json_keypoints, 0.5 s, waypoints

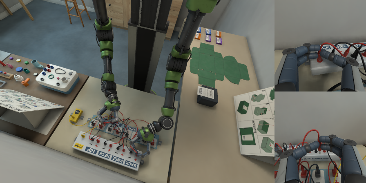R 516 -63 146, 100 -1 3, -1 -100 5, 0, tips 0 -10 127, 12 6 131, -12 7 131. L 604 146 74, 97 -17 -20, -18 -98 -5, 0, tips 0 7 127, 12 -8 129, -12 -10 131. Base. Camera 671 124 810, -52 -10 -85, -28 96 6
{"right": {"points": [396.2, -61.8, 141.7, 516.3, -53.1, 145.2, 516.0, -73.1, 146.2], "thumb": [0.0, -10.4, 127.2], "index": [11.5, 6.2, 131.0], "middle": [-11.5, 6.8, 130.9]}, "left": {"points": [487.9, 166.8, 97.7, 601.9, 136.4, 73.4, 605.6, 156.1, 74.3], "thumb": [0.0, 7.1, 126.7], "index": [11.5, -7.9, 129.3], "middle": [-11.5, -10.5, 131.0]}, "base": [0.0, 0.0, 0.000]}

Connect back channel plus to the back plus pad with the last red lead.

{"right": {"points": [396.8, -61.6, 141.6, 516.8, -52.8, 145.3, 516.6, -72.8, 146.3], "thumb": [0.0, 0.3, 120.5], "index": [11.5, -4.1, 124.5], "middle": [-11.5, -3.4, 124.5]}, "left": {"points": [484.6, 166.4, 82.0, 598.3, 135.8, 56.7, 602.0, 155.7, 57.5], "thumb": [0.0, -11.8, 112.8], "index": [11.5, 7.7, 119.8], "middle": [-11.5, 8.7, 119.1]}, "base": [-0.1, 0.2, 0.000]}
